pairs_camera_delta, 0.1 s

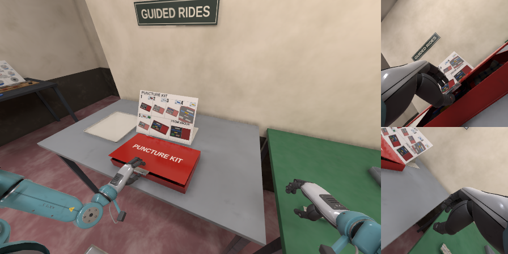R 333 236 406, 2 58 82, 7 -82 57, 41, tips 15 19 125, 21 75 126, 4 75 125. L -227 193 581, 28 9 96, -23 97 -2, 33, tips 15 -23 124, 21 -71 125, 4 -71 125. Base. Head 19 37. Camera 597, 0 -79 -61

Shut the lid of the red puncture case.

R: position x=+0 y=+0 z=+0 grip=-1 thumb thumb_x=+0 thumb_y=+0 thumb_z=+0 index index_x=+0 index_y=+0 index_z=+0 middle middle_x=+0 middle_y=+1 middle_z=+0 | L: position x=+0 y=+23 z=+15 rotation rx=+2.0 ry=+0.4 rz=-0.2 grip=-2 thumb thumb_x=+0 thumb_y=-1 thumb_z=+0 index index_x=+0 index_y=+0 index_z=+0 | base forward=+0 left=+0 turn_left=+0.0 | head pan=+0.1 tilt=+0.0
